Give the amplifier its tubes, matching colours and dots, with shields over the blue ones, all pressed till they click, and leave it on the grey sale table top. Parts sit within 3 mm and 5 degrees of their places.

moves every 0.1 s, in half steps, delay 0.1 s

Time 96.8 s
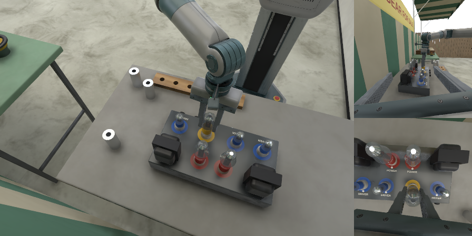C558 R524647333496600491410500543037e490568416 L626613296401507513513489599128e711641363

hold
hold
hold
R499510504
R499522504
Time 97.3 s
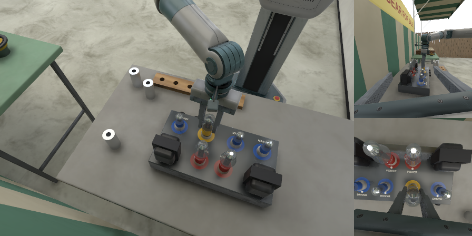C558 R524649333496600491410500543037e490569416 L626613296401507513513489599128e711641363

R499530504
R499532502
R497532505
hold
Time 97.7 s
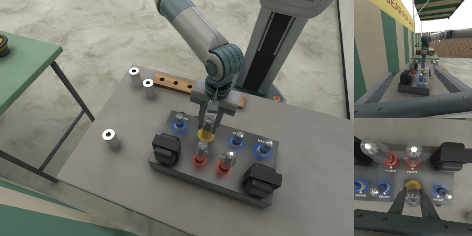C558 R524650333496599491410500543037e490570415 L626613296401507513513489599128e711641363

R497526505
R497520505
R497512505e501502498
R497504505e501498498
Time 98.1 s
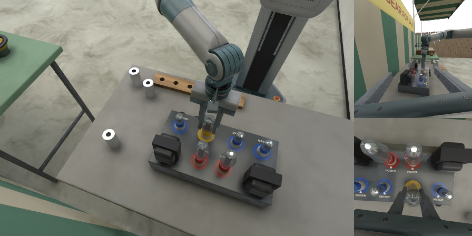C558 R524650333496599491410500543037e490570415 L626613296401507513513489599128e711641363

Re503496497
hold
hold
hold
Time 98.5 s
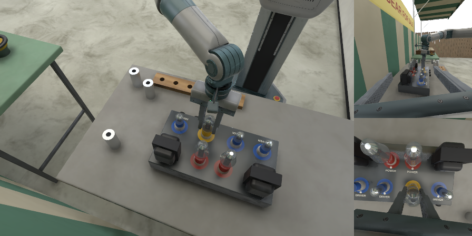C558 R524650333496599491410500543037e490569415 L626614296401507513513489599128e711642363

hold
R499498504
R499496504
R497494505
hold
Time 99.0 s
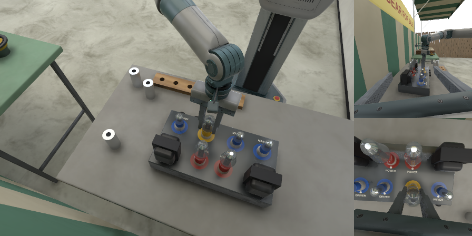C558 R524650333496599491410500543037e490569415 L626613296401507513513489599128e711642363

R497498505
R497500505
hold
hold
R499498502
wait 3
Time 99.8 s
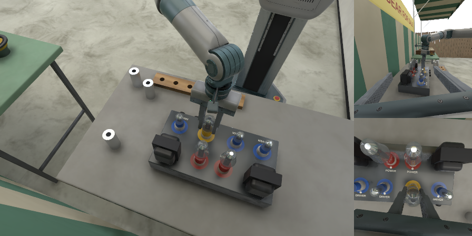C558 R524650333496599491410500543037e490569415 L626613296401507513513489599128e711642363

hold
hold
hold
hold
R499498502500500500514
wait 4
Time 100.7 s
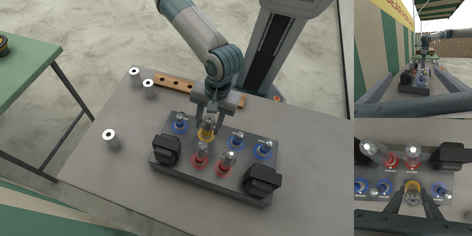C558 R524650333496600491410500543051e490569415 L625613296401507513513489599128e711642363

R501482504
R499458504500498500500
R499426504
R499402504
R484394519498502501500
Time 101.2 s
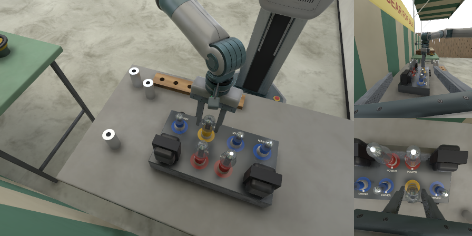C558 R524644333496600491409500542051e490566416 L625613296401507513513489599128e711642363

R464406543495506504511
R441434572491512505500
R425464591487514506500
R416486604487516506500e423486612
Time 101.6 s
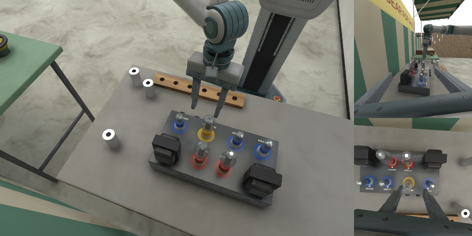C558 R519628339494599488411500545062e485557424 L626613296401507514513489599128e711642363

R413500607488516508500
R415508606488516508500
R415518606488516509500
R414526604488514509500
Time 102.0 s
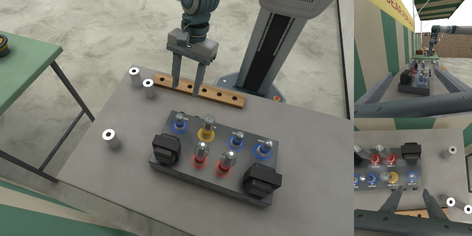C558 R504627357488597480416500554062e471555445 L625613296401507513513489599128e711642363

R416536602488514509500
R417546599488514509500
R419552599490516509500e469538614
R422556596490514509500e477538612
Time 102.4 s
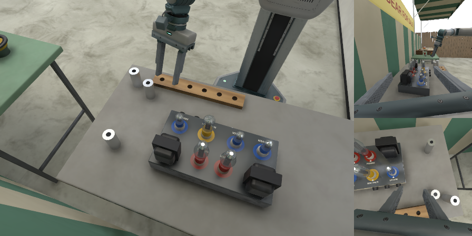C558 R489633375480594474421500561062e462561467 L625613296401507513513489599128e711642363

R426562593490514509500e482540611
R440568576492512508500
R460572550
R480558526
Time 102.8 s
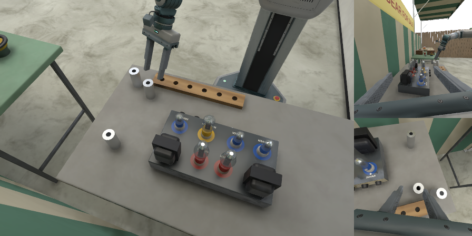C558 R475644391473591470426500568062e458568487 L625613296401507513513489599128e711642363

R492532510
hold
hold
hold
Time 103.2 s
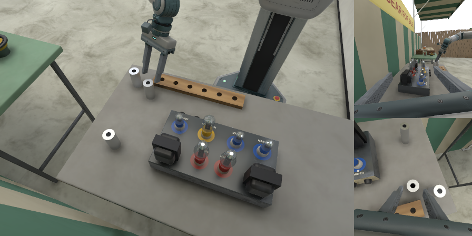C558 R473652394471591470427500569062e458572490 L625613296401507513513489599128e711641363

hold
hold
R502498499
hold
hold
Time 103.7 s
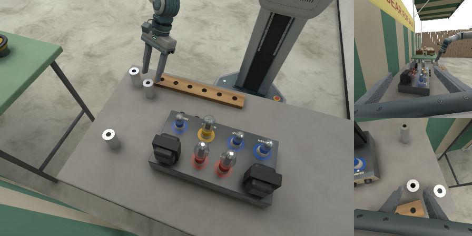C558 R473652394471591470427500569062e458572490 L625613296401507513513489599128e711642363

hold
R497514497498500501500
R492530492
R486550485
R483556482
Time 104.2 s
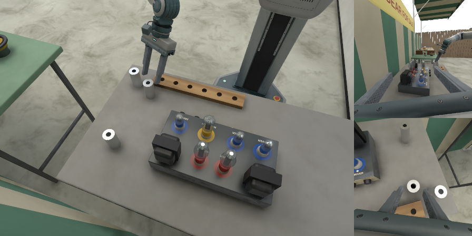C558 R472654393471591470427500569062e458573489 L625613296401507513513489599128e711641363

R483552484
R489540489
R492530492
R492522494
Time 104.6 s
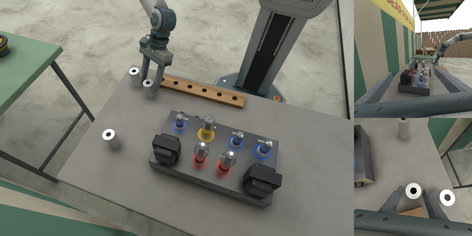C558 R469663390471591470427500569062e458576486 L625613296401507513513489599128e711641363

R495514497
R498506499
hold
hold
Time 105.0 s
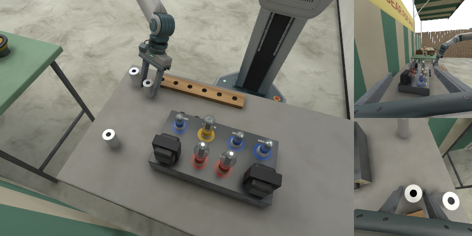C558 R468667389471591469427500569062e458578485 L625613296401507513513489599128e711641363

R501498502500500500460
R501498502500500500460
R501498502500500500460
R501498502500500500490
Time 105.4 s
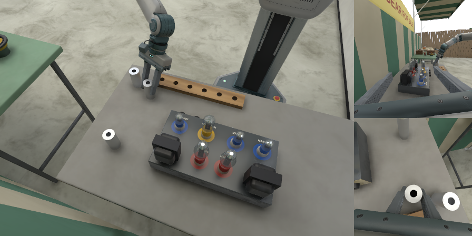C558 R468667389471591469427500569041e458578485 L625613296401507513513489599128e711641363

R502496501498500501490
R502484501498500501490e499490498
R501470502e499484498
R500454500500500500500
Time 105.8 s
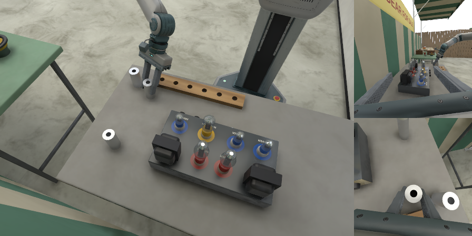C558 R468665389471591469427500569041e458577485 L625613296401507513513489599128e711642363

R501446502
R501446502
R501454502
R501470502
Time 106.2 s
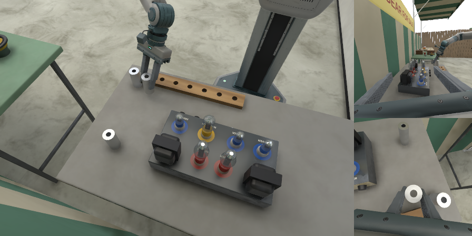C558 R468657389471591469427500569041e458574486 L625613296401507513513489599128e711641363

hold
hold
hold
R505470495
R511444487500498500500
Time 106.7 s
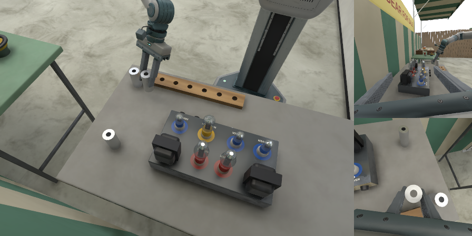C558 R468654389471591469427500569041e458572487 L625613296401507513513489599128e711641363

R525422464500496500500
R541420443500492500500e508458440
R552422424500490500500
R557428414500490500500
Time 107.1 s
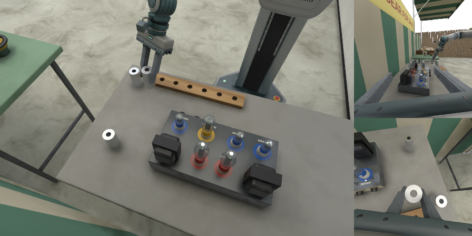C558 R472643383472591468426501567041e459568482 L625613296401507513513489599128e711642363

R562436408500488500500
R564446406500488500500
R567458403498488501500
R568470401498488501500
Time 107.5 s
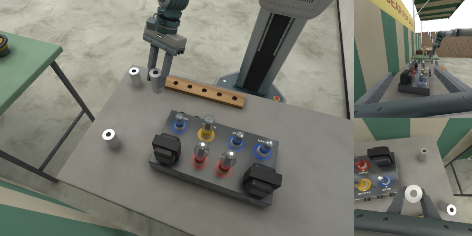C558 R482632367474591467421500562041e462561466 L625613296401507513513489599128e711642363

R570484398498486501500e543484393
R568494401498486501500
R556498418498488501500
R541500439498492501500
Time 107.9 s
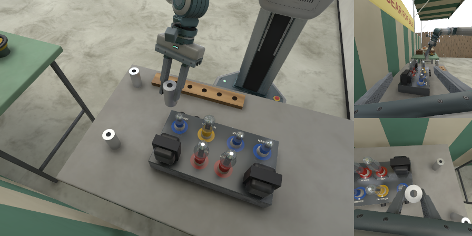C558 R494628349477591465417500555041e470558447 L625613296401507513513489599128e711642363

R524498467
hold
hold
hold
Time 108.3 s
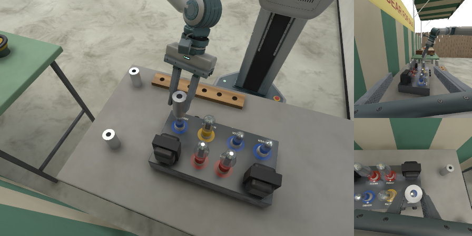C558 R500628340478591464415500552041e474558439 L625613296401507513513489599128e711642363

hold
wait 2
R497500503
hold
hold
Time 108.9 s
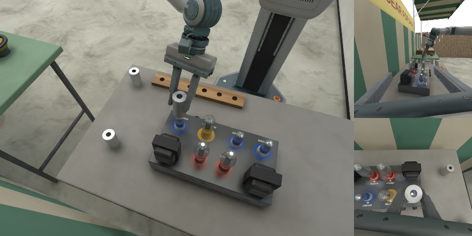C558 R500629340478591464415500552041e474558439 L626613296401507513513489599128e711642363

hold
hold
R499516504
R499536504502500499500
R499558504
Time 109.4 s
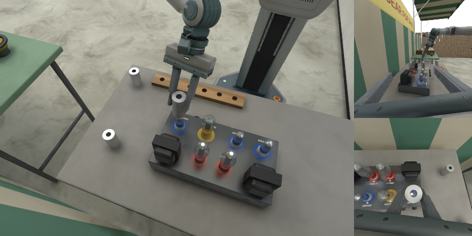C558 R500629340478591464415500552041e473558439 L626613296401507513513489599128e711642363

R501568502
R501570502
R501562502
R501546502
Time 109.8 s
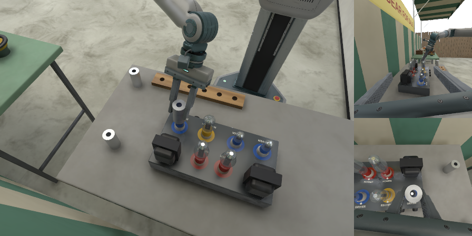C558 R500641341478591465415500552041e473564438 L625613296401507513513489599128e711642363

R501530504
R499520502
R499514502
R499510502
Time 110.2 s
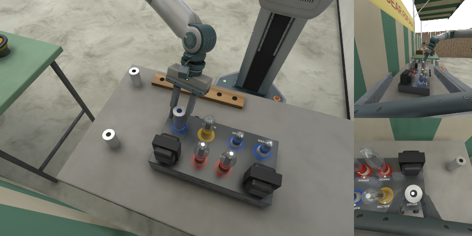C558 R500648341478591465415500552041e473568437 L625613296401507513513489599128e711642363

hold
hold
hold
R501510504
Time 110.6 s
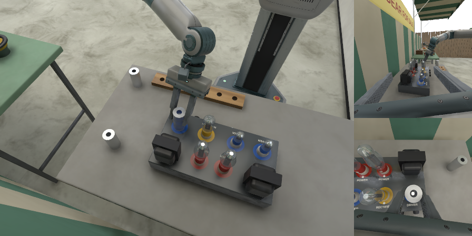C558 R500649341478591464415500552041e473569437 L626613296401507513513489599128e711642363

R501524504
R501534502
R499534502
R499532502
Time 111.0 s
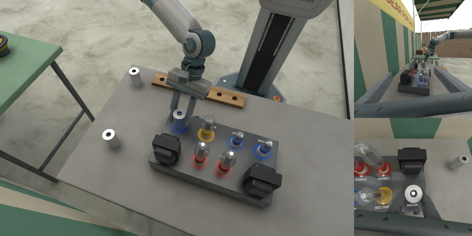C558 R500652341478591464415500552041e473571437 L626613296401507513513489599128e711642363

hold
R499526504
R499520504
R499512504e501500498
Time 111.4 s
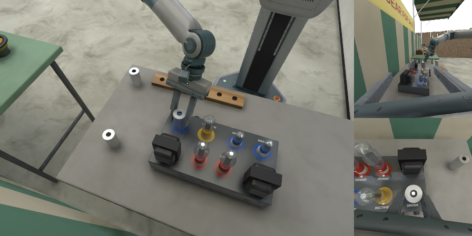C558 R500652341478591464415500552041e473571437 L626613296401507513513489599128e711642363

R499504504e501496498
R499502504e501498498
Re501502498
hold
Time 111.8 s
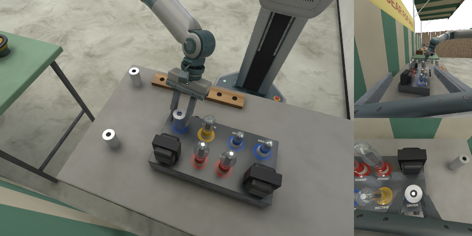C558 R500652340478591464415500552041e473570437 L626613296401507513513489599128e711641363

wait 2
R499498504
R499496504
R499494504
hold
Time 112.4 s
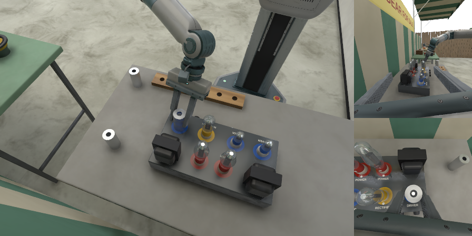C558 R500652340478591464415500552041e473570437 L626613296401507513513489599128e711641363

R499498504
R499500504
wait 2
R499500504500500500516
hold
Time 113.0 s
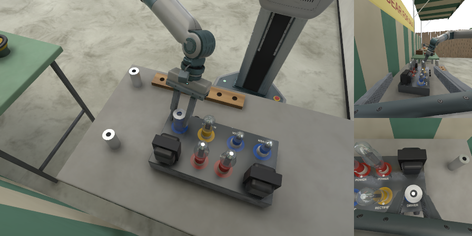C558 R500652340478591464415500552044e473570437 L626613296401507513513489599128e711641363

hold
hold
R501494502
R501476502
R499450502
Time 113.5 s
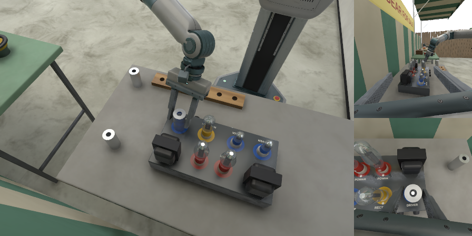C558 R500652341478591464415500552057e473570437 L625613296401507513513489599128e711641363

R494422502
R484406500500500500505
R452416499500502500500
R418440495498504501500
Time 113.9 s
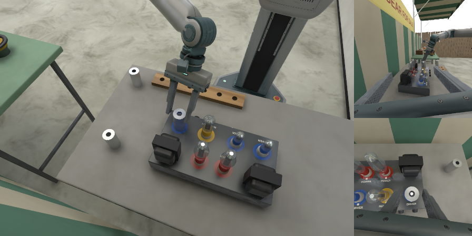C558 R499640341478591464415500552062e473565439 L625613296401507513513489599128e711641363

R389470495498508501500e486492531
R376492494497508503500e486502526
R374510495497508503500
R376526494497508503500
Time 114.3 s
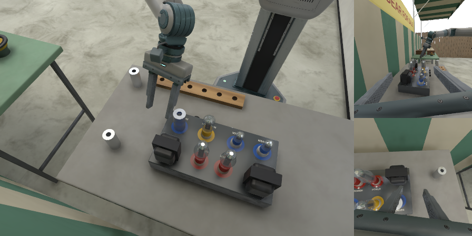C558 R482633339477590464417500555062e470562444 L625613296401507513513489599128e711642363

R381544495497508503500
R386556494497508503500
R391564496
R398564497499506502500
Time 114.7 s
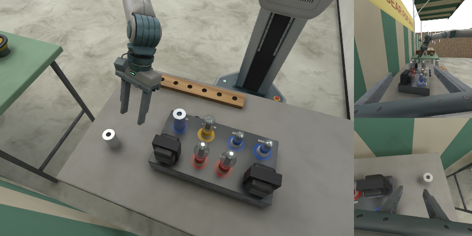C558 R460640338474590464419500559062e469567446 L625613296401507513513489599128e711642363

R417554498499506502500
R437540498
R466522499
R485508500
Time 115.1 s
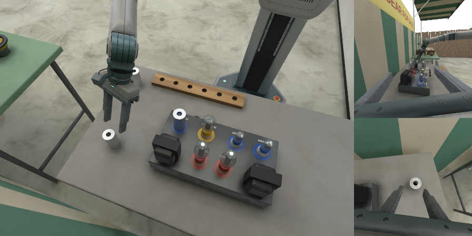C558 R444650337472589465421500562062e469574445 L625613296401507513513489599128e711642363

hold
R501498502498502501500
hold
R501498502
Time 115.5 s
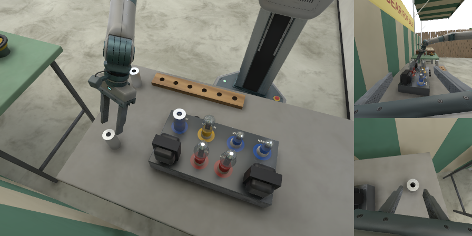C558 R442651337472589464421500562062e469575445 L625613296401507513513489599128e711642363

R500500500
R496514495
R492530488
R486548481
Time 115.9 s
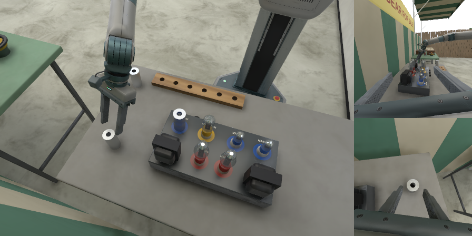C558 R442652336471589464422500562062e469575444 L625613296401507513513489599128e711642363

R482554478
R483550482
R488538487
R491530490
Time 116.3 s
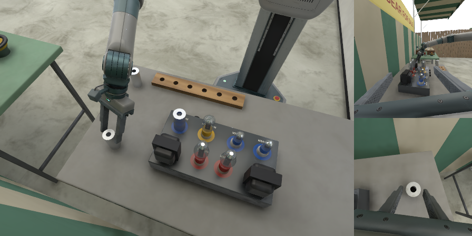C558 R439661332472589464422500562062e472581439 L625613296401507513513489599128e711642363

R494522491
R495516497
hold
hold
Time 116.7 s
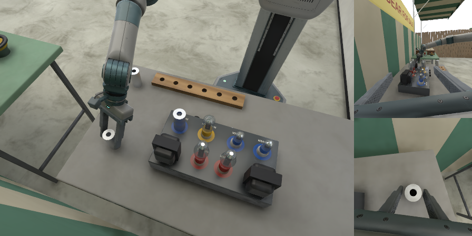C558 R438666331472589464422500562062e474585436 L625613296401507513513489599128e711642363

hold
R501496502498498501460
R501496502498498501460
R501498502500500500460
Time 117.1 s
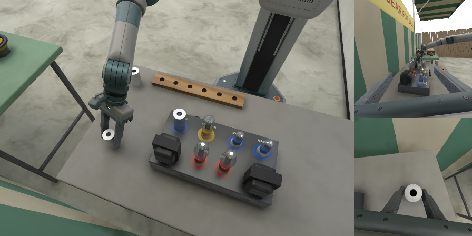C558 R438667330472589464421500562042e474585436 L625613296401507513513489599128e711642363

R501498502500500500490
R501494502500500500490
R501480502500500500490
R501458502
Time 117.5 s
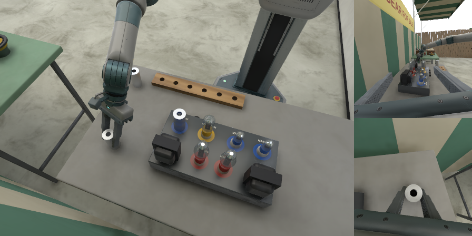C558 R438666330472589464421500562042e474585436 L625613296401507513513489599128e711642363

R501430502
R501410504
R501410504
R501424504
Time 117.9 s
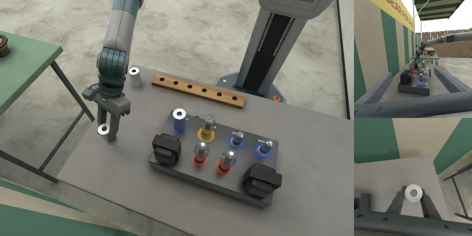C558 R438654330471589464421500562042e473579438 L625613296401507513513489599128e711642363

R502452501
hold
hold
hold
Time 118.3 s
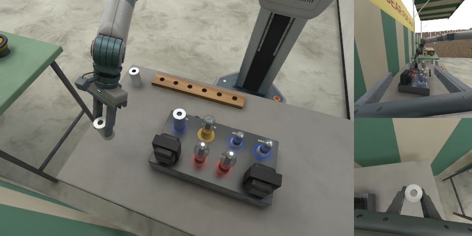C558 R438646330472589464421500562042e472575438 L625613296401507513513489599128e711642363

hold
hold
hold
R501498504
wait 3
R523484500500496500500
R549468497500492500500e501476504
R579446495500486500500
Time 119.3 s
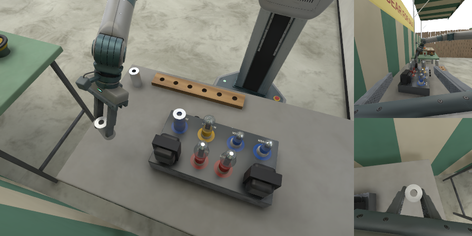C558 R440646330472589463421500561042e472574439 L625613296401507513513489599128e711642363

R600432495500482500500
R612426494500480500500
R616426493500480500500
R616426493500480500500
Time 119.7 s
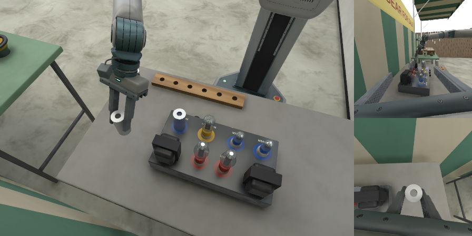C558 R457634329475588460415500552042e471567441 L625613296401507513513489599128e711641363

R618428493501478498500
R621430494501478498500
R625438493499478498500
R631450493500476500500e524466473
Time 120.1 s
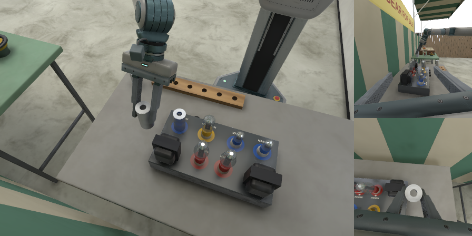C558 R478622327481589458409500541042e473560440 L625613296401507514513489599128e711641363

R633460493500476500500e526470468
R635472492500476500500e529476463
R637484492499476498500
R637498492499474498500
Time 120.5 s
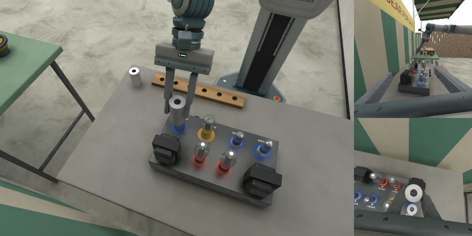C558 R502615325487588455404499527042e477554435 L626613296401507513513489599128e711642363

R637508492500474500500
R637516494500474500500
R637520494500476500500
R635526494499476498500
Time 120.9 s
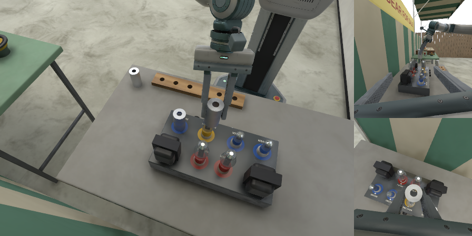C558 R527617324494588454401499512042e483553427 L626613296401507513513489599128e711642363

R627532494499478498500e545512446
R595546497499482498500
R558556501
R525546501500494500500
